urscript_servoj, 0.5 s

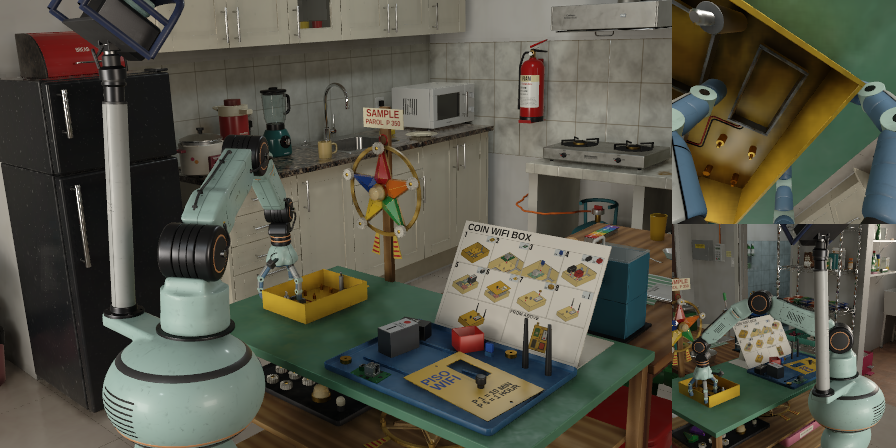R joints -33 58 72 -4 47 -54, 514 338 42, 0 0 -100, 2 100 0, 113, tips 0 -65 147, 56 32 146, -56 32 146. Torso joints 313. Base. Camera -844 -1268 804, 68 69 -26, 70 -71 -5
servoj([-0.5684, 1.0089, 1.2497, -0.0625, 0.8161, -0.9377])
rq_move(53)
set_thumb([0.000, -0.065, 0.147])
set_index([0.056, 0.032, 0.146])
set_middle([-0.056, 0.032, 0.146])
set_torso([0.313])
set_base([0.000, 0.000, 0.0000])

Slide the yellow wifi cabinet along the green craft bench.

servoj([-0.5669, 1.0473, 1.2390, -0.0643, 0.7862, -0.9368])
rq_move(52)
set_thumb([0.000, -0.064, 0.146])
